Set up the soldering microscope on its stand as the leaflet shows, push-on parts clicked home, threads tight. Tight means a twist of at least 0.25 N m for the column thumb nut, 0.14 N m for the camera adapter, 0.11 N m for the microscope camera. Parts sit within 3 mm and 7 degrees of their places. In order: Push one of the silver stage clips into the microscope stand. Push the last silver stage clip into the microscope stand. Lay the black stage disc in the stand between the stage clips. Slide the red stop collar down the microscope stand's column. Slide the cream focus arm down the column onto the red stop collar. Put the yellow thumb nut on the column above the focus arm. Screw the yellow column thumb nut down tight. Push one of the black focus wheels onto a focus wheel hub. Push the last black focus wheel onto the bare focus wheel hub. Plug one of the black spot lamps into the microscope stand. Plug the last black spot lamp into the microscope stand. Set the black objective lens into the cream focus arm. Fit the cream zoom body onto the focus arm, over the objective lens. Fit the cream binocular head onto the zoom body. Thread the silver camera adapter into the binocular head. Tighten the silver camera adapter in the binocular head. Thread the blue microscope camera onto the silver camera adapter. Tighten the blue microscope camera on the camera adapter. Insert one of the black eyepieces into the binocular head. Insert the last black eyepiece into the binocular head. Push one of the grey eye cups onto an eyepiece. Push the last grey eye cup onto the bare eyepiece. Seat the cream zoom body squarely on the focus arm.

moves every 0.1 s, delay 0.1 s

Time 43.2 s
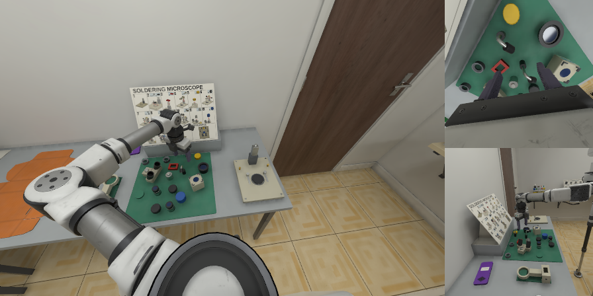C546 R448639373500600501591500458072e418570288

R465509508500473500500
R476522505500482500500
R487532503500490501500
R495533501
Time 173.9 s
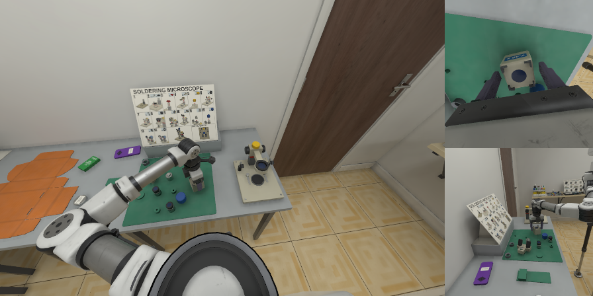C546 R469655347500600501547501412080e414594274

R500500500500500500460
hold
R500500500499500500460
R500500500499500500490
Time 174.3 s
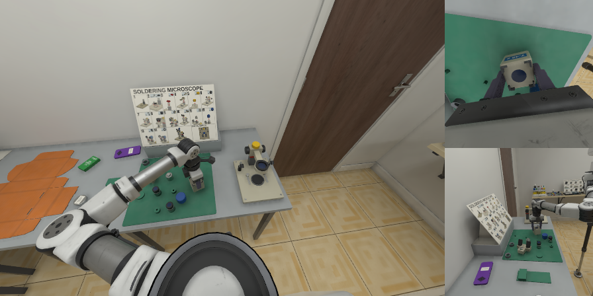C546 R469655347500600501547501412056e414594274

R500500500500500500490
R500500500500500500490
hold
hold
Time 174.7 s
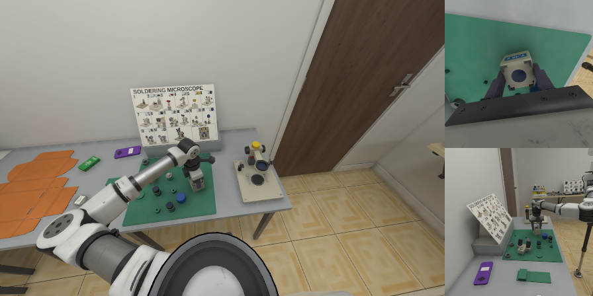C546 R469655347500600501547500412055e414594274

hold
hold
R500490500
R501478500500501500500
R508467501501506500500
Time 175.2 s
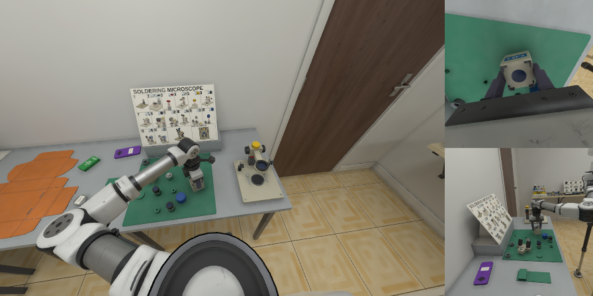C546 R469654347500600500547500412055e414594274

R517462501500512500500
R529465502500521500500
R539472504500528500500
R544477504500532500500e516491536
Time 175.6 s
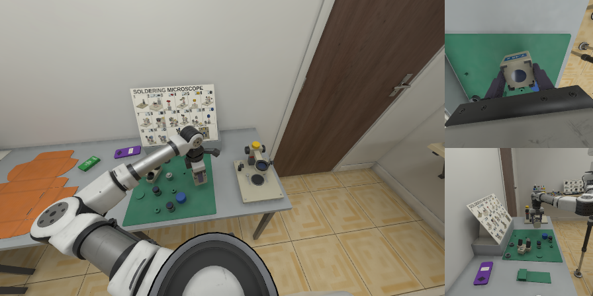C546 R476640348501600501531500405055e415586280

R546478505500533500500e518492537
R546479505500533500500e521488538
R545479504500533500500
R545479504500533500500
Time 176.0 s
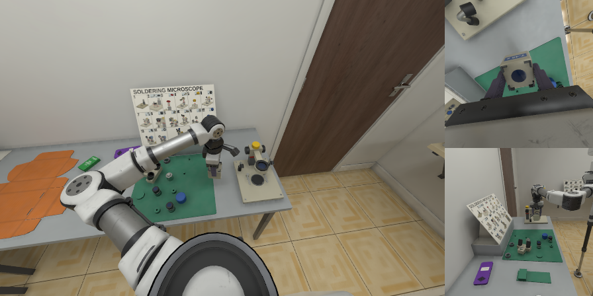C546 R495631350500600500484500401055e422581296

R545479504500533499500
R546479505500533499500
R546479505500533500500
R545479505501532500500
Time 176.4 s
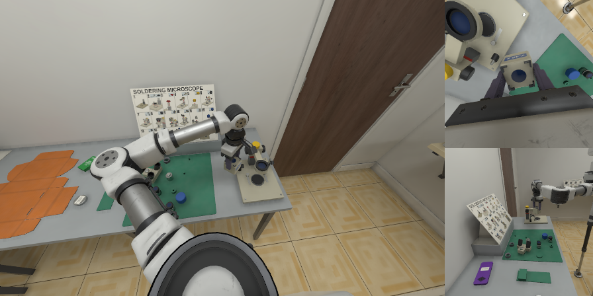C546 R515622351501600500439500421055e434576310

R545479504501532499500e534480526
R544479504500532499500e534476523
R543481504500531500500e537480522
R537490504501527500500
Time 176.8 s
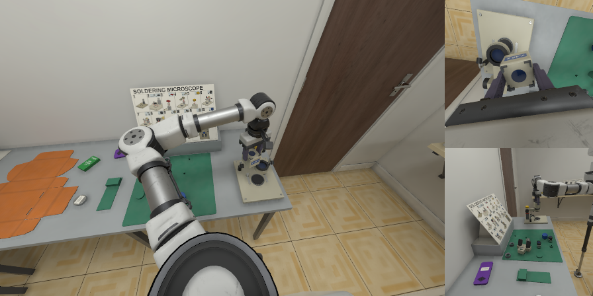C546 R534614353501600500409501458055e449568322

R529501503501521500500
R516511502500512499500
R505517500
R500512500
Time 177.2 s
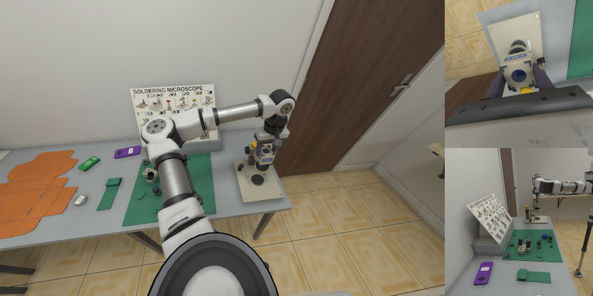C546 R546613354501600500401501488055e459567328

hold
R500499499
hold
hold
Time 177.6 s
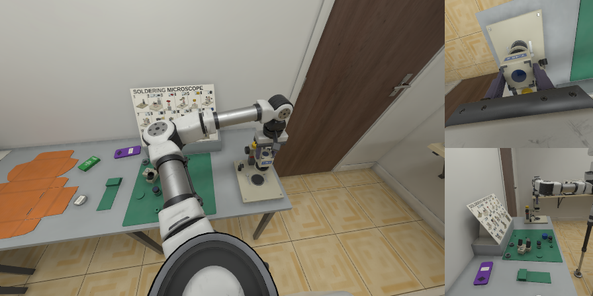C546 R546617354502600500401502488055e459569328

R500501500
R500503500
R500504499
R500504499
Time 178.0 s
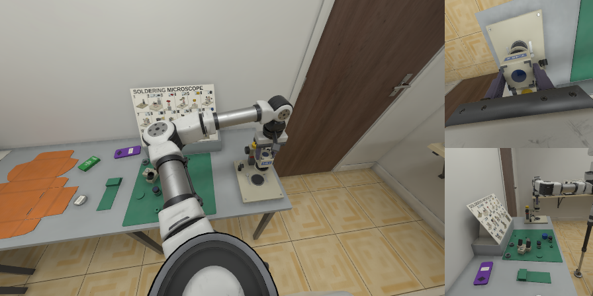C546 R546618354502600500401502488055e459569328

R500504500
R500504500
R500505500
R500504500
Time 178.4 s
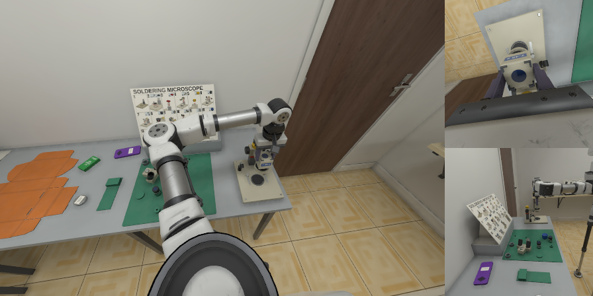C546 R546620354502600500401502488055e459570328

R500502500
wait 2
R500503500
R500506500
R500508500
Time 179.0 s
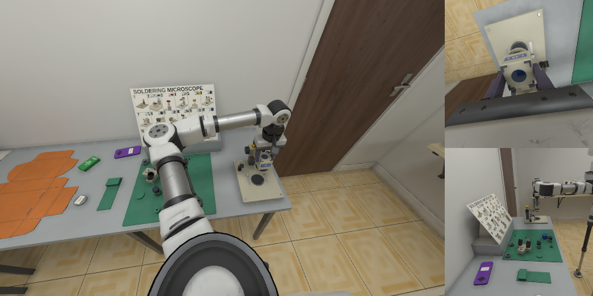C546 R546621354501600500401501488055e459571328

R500511500
R500513500
R500515500
hold
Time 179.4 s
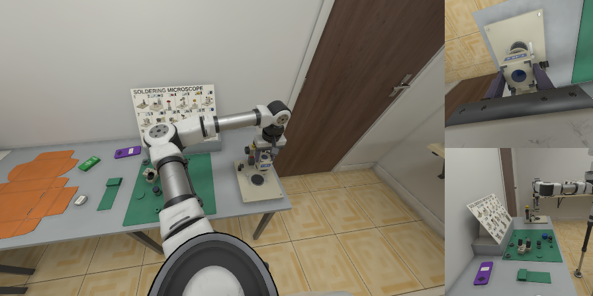C546 R546622354501600500401501488055e459571329

hold
hold
R500511500
R500507500
R500504500
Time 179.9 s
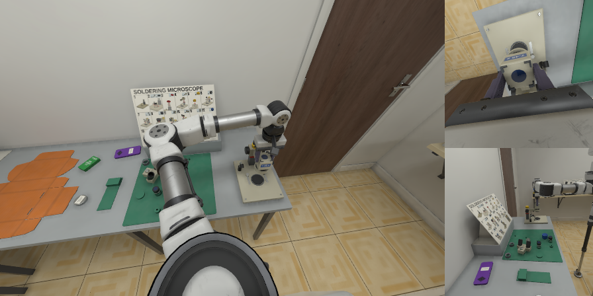C546 R546621354501600500401501488055e459571329

R500500500
R500498500
R500497500
hold
hold
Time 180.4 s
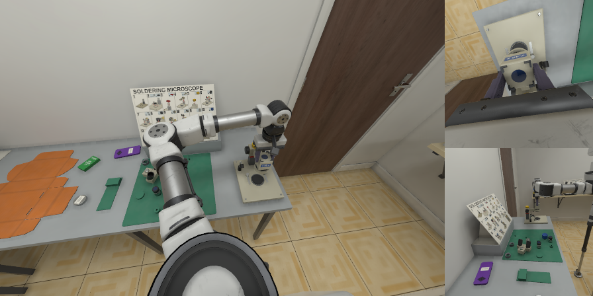C546 R546621354501600500401501488055e459571328

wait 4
R500499500500500500512
hold
hold
hold
R500501500
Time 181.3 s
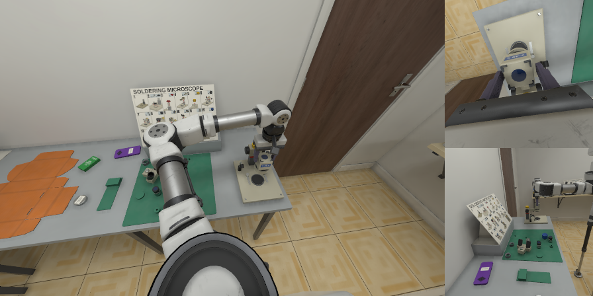C546 R546621354501600501401501488067e459571328

hold
hold
hold
R500489500
R499477500500499500524
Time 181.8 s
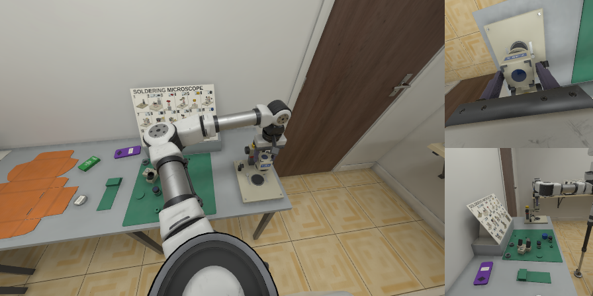C546 R546621354501600500401501488067e459571328

R492467500500495500500
R482466501499490500500
R464481503499480500500
R449500503500471500500
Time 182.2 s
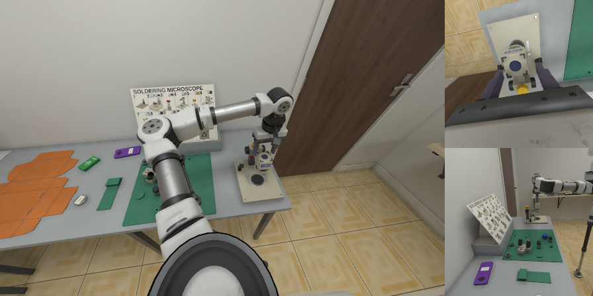C546 R543609354502600500402502480072e456564326

R442511503500466500500
R440514503499466501500e459509469
R440515503499466501500
R441515503500466500500
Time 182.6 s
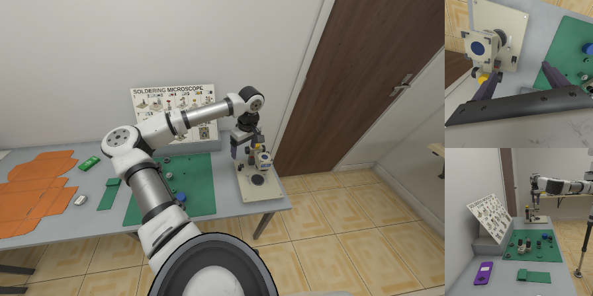C546 R520611356501600500421501439091e439566315

R441515504500466500500
R441514504500466501500
R441514504499465501500
R441514503499465500500
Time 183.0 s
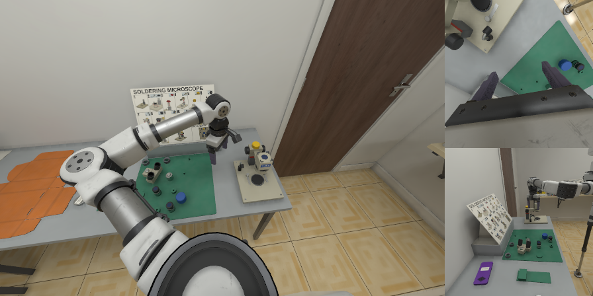C546 R494618358501600501460501408091e425569299

R441515503500466500500
R440515504500466501500
R441514504500466501500e487508472
R441514503500466501500e489509474
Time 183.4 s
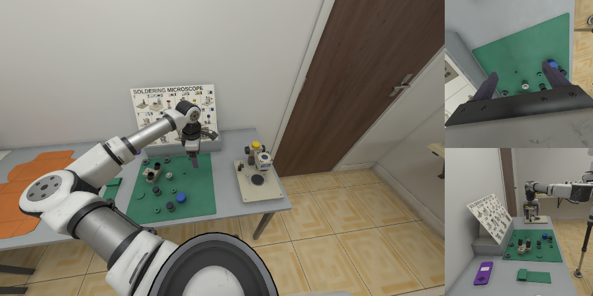C546 R469624359501600500510500401091e416571285

R441514503500466501500e491508477
R441514504500466501500e493506481
R441515504500466500500e494506484
R441514504501466501500
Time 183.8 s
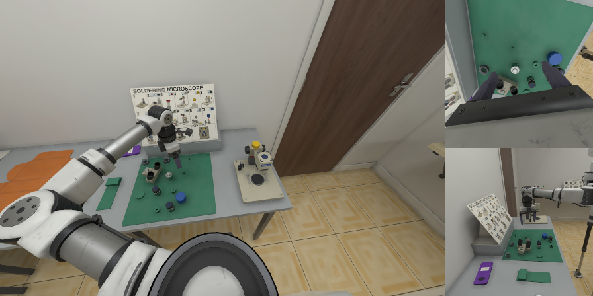C546 R444630360500600500557500418091e412574275

R442514504500466501500
R444513504500468501500
R450513504501472501500
R459513503501476501500
